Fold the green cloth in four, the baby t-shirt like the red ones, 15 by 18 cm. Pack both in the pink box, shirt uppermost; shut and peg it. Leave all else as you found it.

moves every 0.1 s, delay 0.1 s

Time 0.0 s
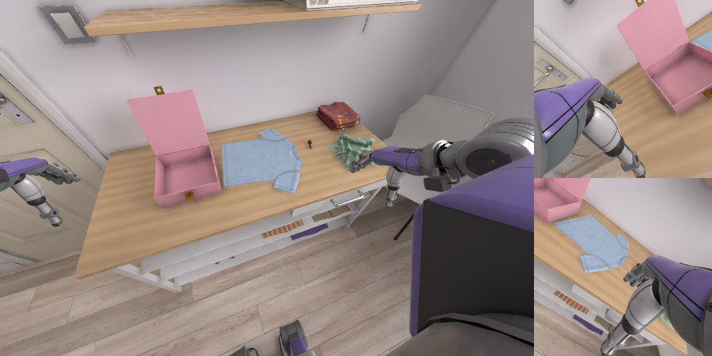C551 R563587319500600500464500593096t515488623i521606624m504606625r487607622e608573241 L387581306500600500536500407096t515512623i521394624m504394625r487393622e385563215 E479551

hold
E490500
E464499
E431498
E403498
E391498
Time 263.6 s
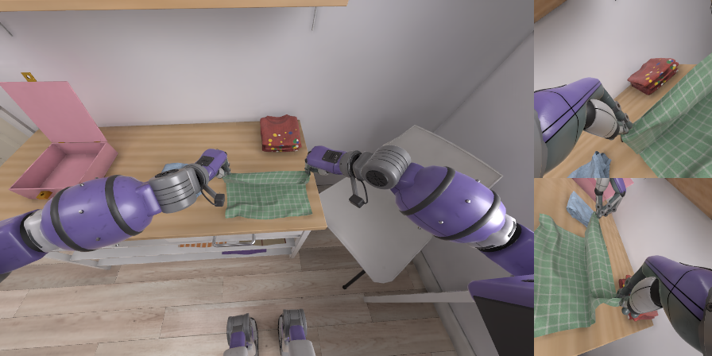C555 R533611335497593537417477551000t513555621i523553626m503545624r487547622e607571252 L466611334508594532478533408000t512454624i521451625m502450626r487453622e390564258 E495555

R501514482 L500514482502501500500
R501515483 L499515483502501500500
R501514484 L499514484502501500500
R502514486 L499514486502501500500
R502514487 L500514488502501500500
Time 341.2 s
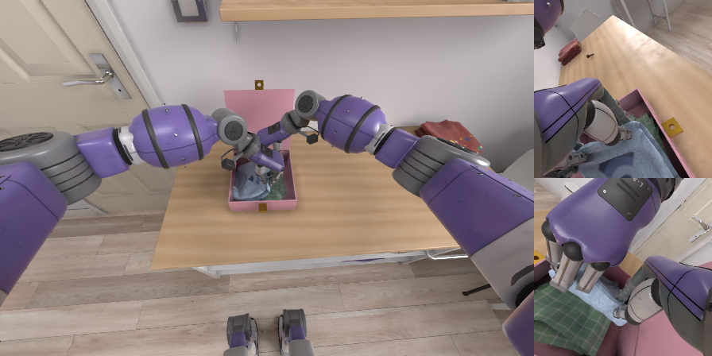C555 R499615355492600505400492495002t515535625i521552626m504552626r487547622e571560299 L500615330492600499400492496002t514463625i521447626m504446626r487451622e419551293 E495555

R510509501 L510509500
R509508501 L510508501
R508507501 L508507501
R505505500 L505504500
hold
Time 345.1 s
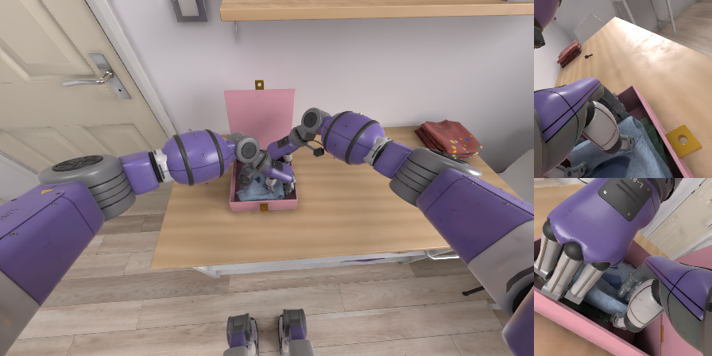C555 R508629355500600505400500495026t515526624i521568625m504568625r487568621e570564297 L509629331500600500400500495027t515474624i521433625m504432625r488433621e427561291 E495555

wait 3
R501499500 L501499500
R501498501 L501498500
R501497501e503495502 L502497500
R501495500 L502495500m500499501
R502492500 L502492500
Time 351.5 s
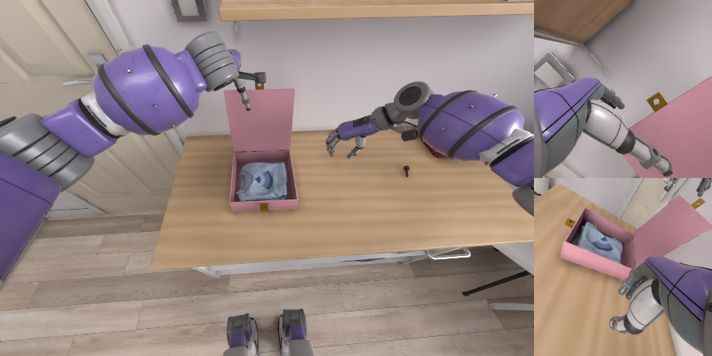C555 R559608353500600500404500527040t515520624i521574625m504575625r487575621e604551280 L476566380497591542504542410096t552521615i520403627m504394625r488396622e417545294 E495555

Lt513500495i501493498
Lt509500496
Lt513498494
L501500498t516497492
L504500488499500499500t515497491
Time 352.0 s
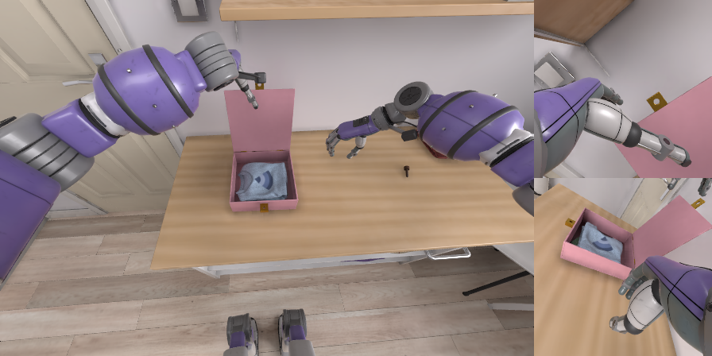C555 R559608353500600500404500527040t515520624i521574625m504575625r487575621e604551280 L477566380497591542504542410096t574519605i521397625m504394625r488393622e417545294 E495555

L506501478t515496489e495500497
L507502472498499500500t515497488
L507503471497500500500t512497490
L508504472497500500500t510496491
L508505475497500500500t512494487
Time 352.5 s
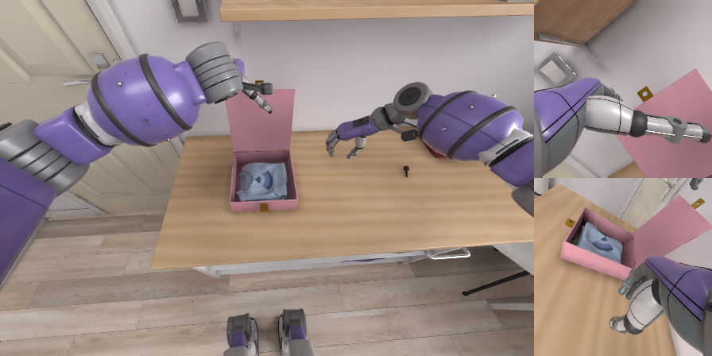C555 R559608353500600500404500527040t515520624i521574625m504575625r487575621e604551280 L480568366498592539504540408096t596513589i521396625m504394625r488393622e415547292 E495555

L509510480496500500500t512494487
L509516485494500500500t510495488
L509526488493500500500t509495487e505508500
L509536490493500500500t509493485e505512499
L508544491494500500500t509493484e506517496
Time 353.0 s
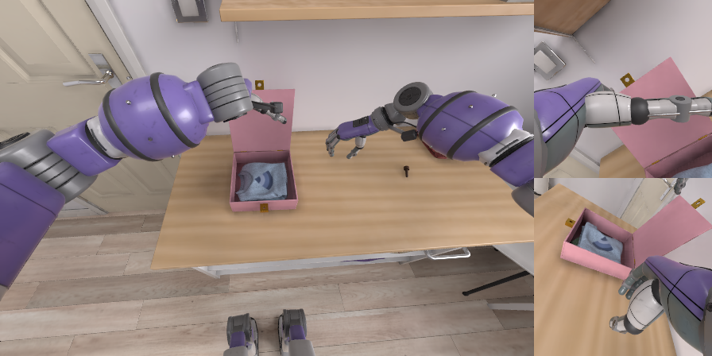C555 R559608353500600500404500527040t515520624i521574625m504575625r487575621e604551280 L485579358498595530504530405094t613504568i521396625m504394625r488393622e417552291 E495555

L507548493494500499500t507492484e506520495
L506547494494500499500t506493484e506519494
L505545495494500500500t505494484e507518494
L504539496t504494487e506516494
L503535496499500500500t502495490e504515494
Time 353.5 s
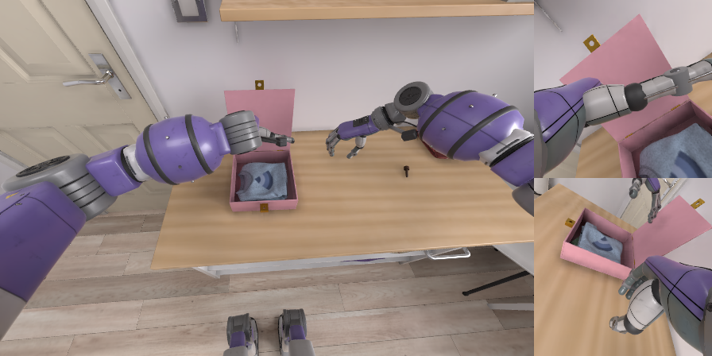C555 R559608353500600500404500527040t515520624i521574625m504575625r487575621e604551280 L488602355498598521505521402082t622492543i521396625m504394625r488393622e420561288 E495555

L503531496
L502527498
L501526499
L501523499
L500515499
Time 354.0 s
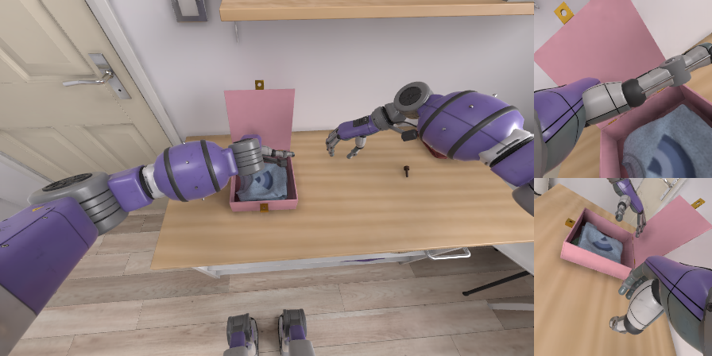C555 R559608353500600500404500527040t515520624i521574625m504575625r487575621e604551280 L489616353498598521504521402079t623489537i521396625m504394625r488393622e423568285 E495555

L500506499
hold
hold
L500503500
L500506501
L500509501
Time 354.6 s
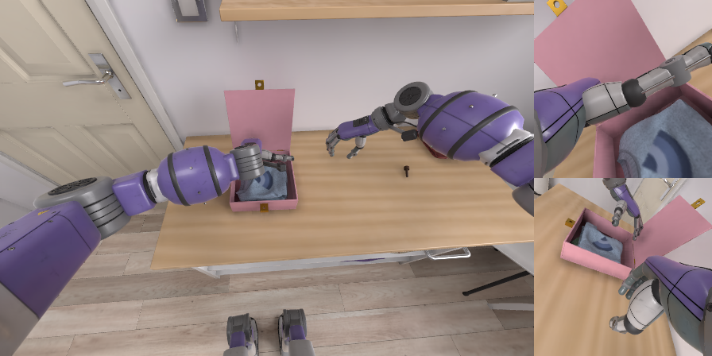C555 R559608353500600500404500527040t515520624i521574625m504575625r487575621e604551280 L489619353498598521505521402079t623489537i521396625m504394625r488393622e423569285 E495555

L500509501
L500510500
L500509500e501501500
L500511500e502501500
L500511501
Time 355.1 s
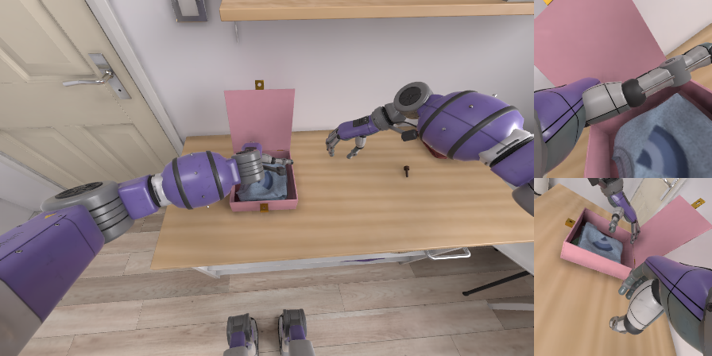C555 R559608353500600500404500527040t515520624i521574625m504575625r487575621e604551280 L489624353498598521504521402079t623489537i521396625m504394625r488393622e424570284 E495555

L500513501
L500514500
L499515500
L500515500
L500515500
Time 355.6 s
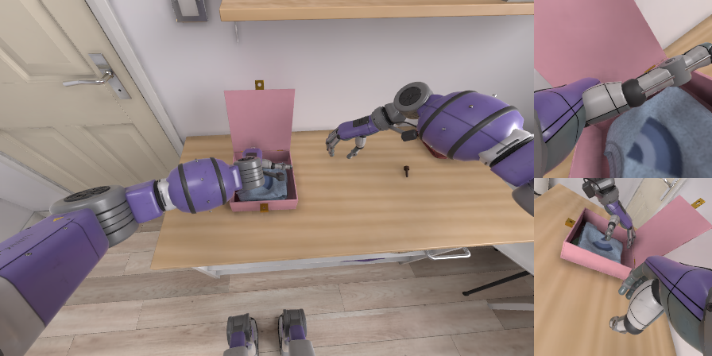C555 R559608353500600500404500527040t515520624i521574625m504575625r487575621e604551280 L489631354498598521504521402079t623489537i521396625m504394625r488393622e426573283 E495555

L500514500m501498499
L500512498
L500508497
L500505493m500499500
L501502490m499500500e496500498
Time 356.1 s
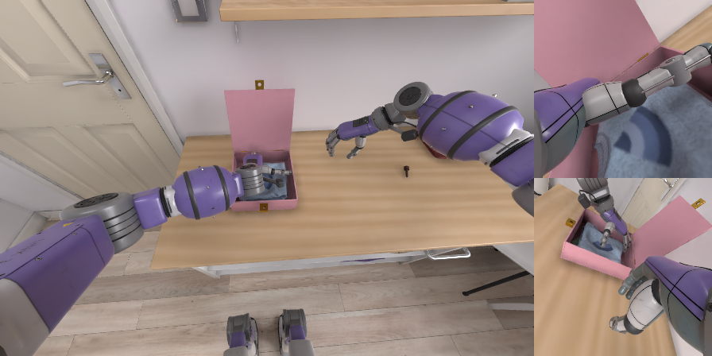C555 R559608353500600500404500527040t515520624i521574625m504575625r487575621e604551280 L489637353498598521505521402079t623489537i521396625m505393625r488393622e427576281 E495555

L501501490
L501499492m500501500
L500500491
L500500492
L500500495
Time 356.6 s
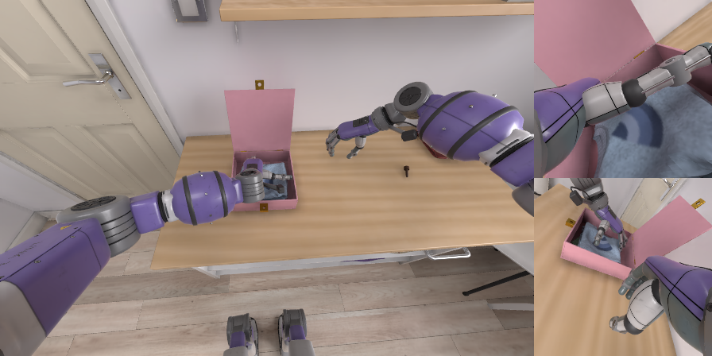C555 R559608353500600500404500527040t515520624i521574625m504575625r487575621e604551280 L489637348498598521504521402079t623489537i521396625m504393625r488393622e425576280 E495555

hold
hold
hold
L500498504
L500496507
L500492508
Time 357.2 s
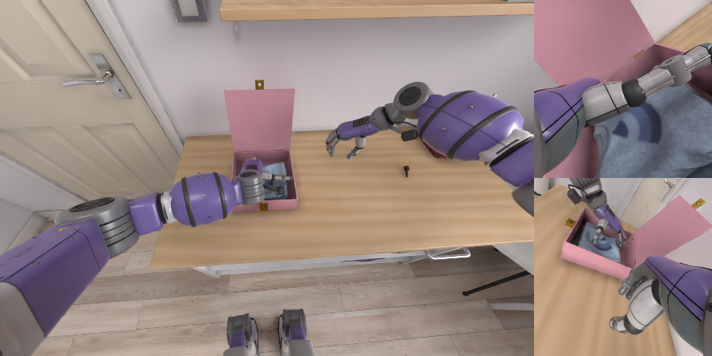C555 R559608353500600500404500527040t515520624i521574625m504575625r487575621e604551280 L489636348498598521504521402079t623489537i521396625m504393625r488393622e425576280 E495555

L500489506
L500485505
L499483504
L499482503e495491506
L499482503e496490506
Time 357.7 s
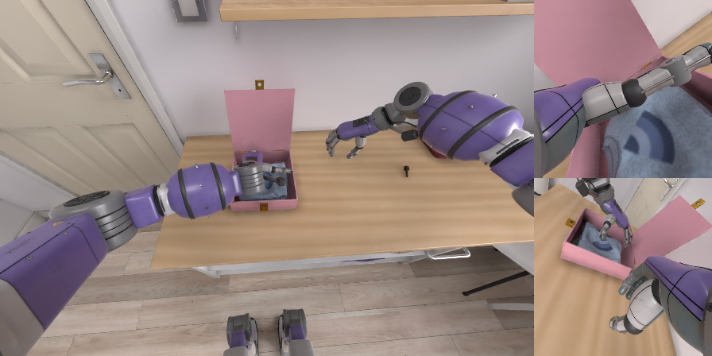C555 R559608353500600500404500527040t515520624i521574625m504575625r487575621e604551280 L489628351498598521505521402079t623489537i521396625m504393625r488393622e424573282 E495555

L500482503e496491505
L499481504
L499482502
L499482502
L499485501
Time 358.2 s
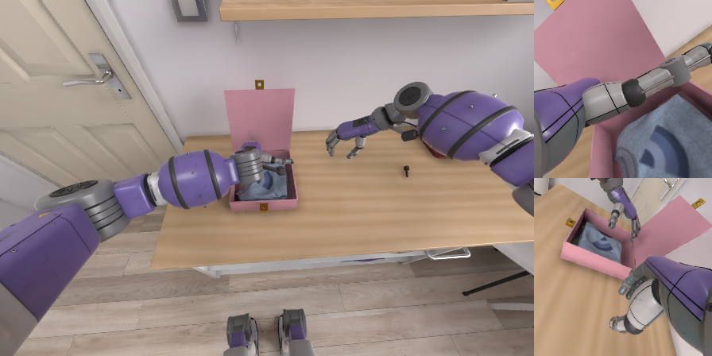C555 R559608353500600500404500527040t515520624i521574625m504575625r487575621e604551280 L488619352498598521505521402079t623489537i521396625m504393625r488393622e422569285 E495555

L498486501
L498488501
L499489501
L500493501
hold
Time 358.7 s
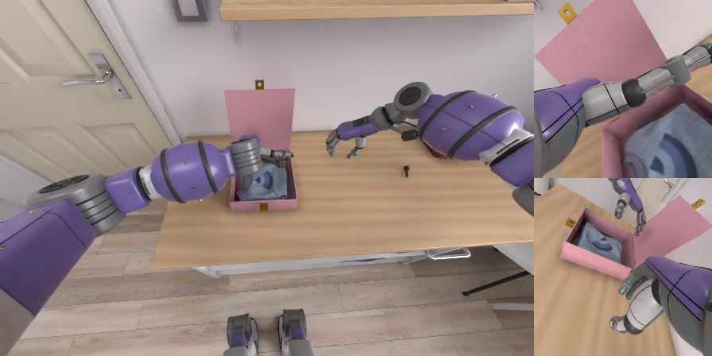C555 R559608353500600500404500527040t515520624i521574625m504575625r487575621e604551280 L488613353498598521505521402079t623489537i521396625m504393625r488393622e421567285 E495555

hold
hold
L500493499t489512532i500509501m500507501r500506500
L499485499501500500500t468519559i500514501m500513501r500511500e496492503
L498480500502500500500t439517571i500513500m500513500r500511500e495490504
L498479501503500500500t415503556i500511500m500512500r500511500e495491503
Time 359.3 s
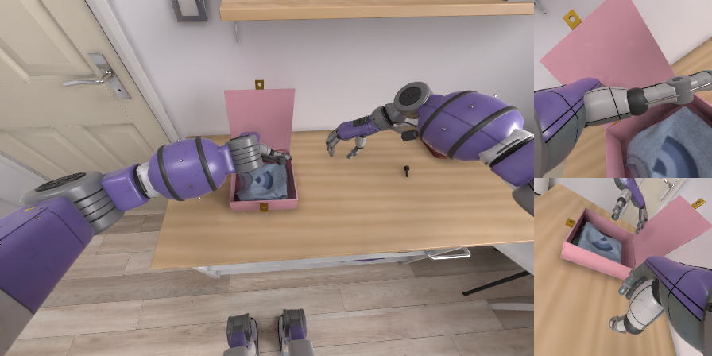C555 R559608353500600500404500527040t515520624i521574625m504575625r487575621e604551280 L488609353498598522504522403085t604505582i521407626m504403626r488402622e420564286 E495555

L498479501t422493530i500512500m500512500r500512500
L498477501502500500500i500513500m500512500r500512500
L497477501503500500500t480491501i500505500m500512500r500512500
L497476501503500500500t495490500i500504500m500505500r500506500
L497475502503500500500t499489500m500505500r500505500
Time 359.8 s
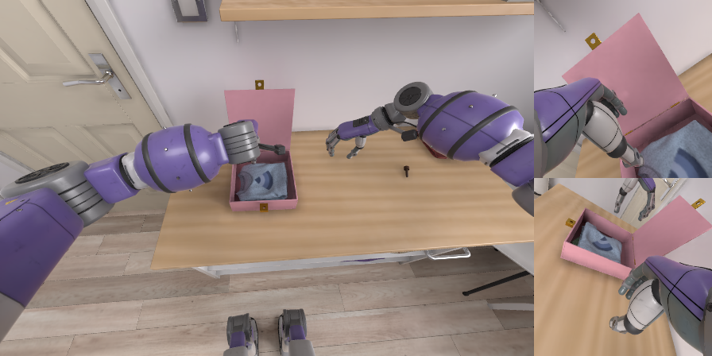C555 R559608353500600500404500527040t515520624i521574625m504575625r487575621e604551280 L486597353498596527504527404062t515499624i521422625m504421625r488419622e417560287 E495555

L496474502503500500500t500488500r500504500e495487504
L495473503503500501500t500489500
L494473503503500501500t500496500i500504500m500502500
L495474504504500500500t501485498i500510498m500505499
L495475505504500500500t500497500i500499500m499500500
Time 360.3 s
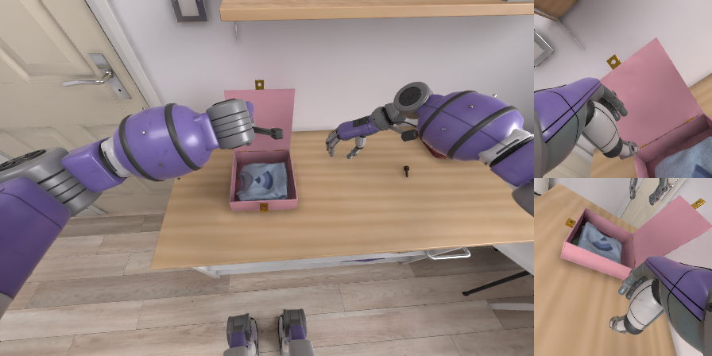C555 R559608353500600500404500527040t515520624i521574625m504575625r487575621e604551280 L484583355498595532504532405044t515485625i521426625m504425625r488424622e415555289 E495555

L493475509504500500500i500496500
L492474513504500501500e496486503
L491477517504500500500m500499500e496486503
L491479520504500500500e497488503
L493487520503500500500e500493503
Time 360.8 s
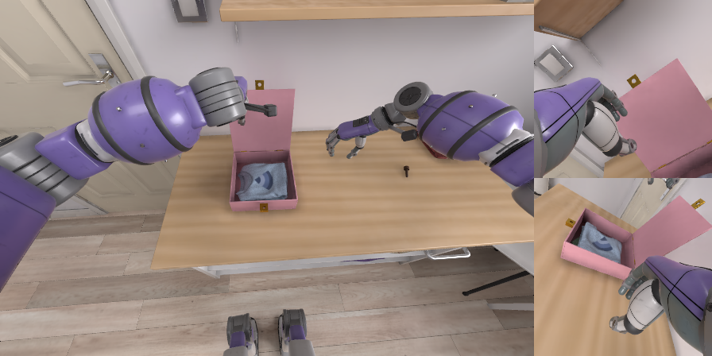C555 R559608353500600500404500527040t515520624i521574625m504575625r487575621e604551280 L480571361498592539504539408041t515481625i521425625m504425625r488424622e413549290 E495555

L495490520503500500500e502494503
L496495519502500500500
L496496520
L497499519
L497499519
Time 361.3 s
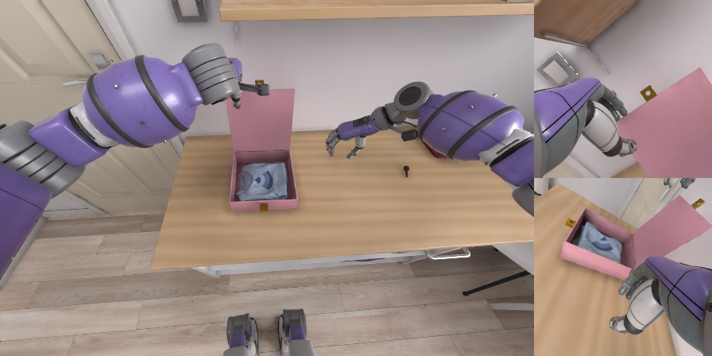C555 R559608353500600500404500527040t515520624i521574625m504575625r487575621e604551280 L478567372497591542504542409042t515481625i521425625m504425625r488424622e415546292 E495555

L498499519
L498499517
L499500511
hold
hold
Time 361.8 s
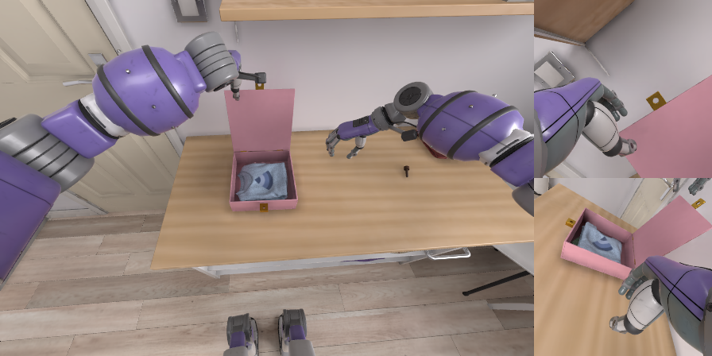C555 R559608353500600500404500527040t515520624i521574625m504575625r487575621e604551280 L477567380497591542504542409042t515481625i521425625m504425625r488424622e418546294 E495555

hold
L499504504
L499509507
L500513507
L500516505e502504500
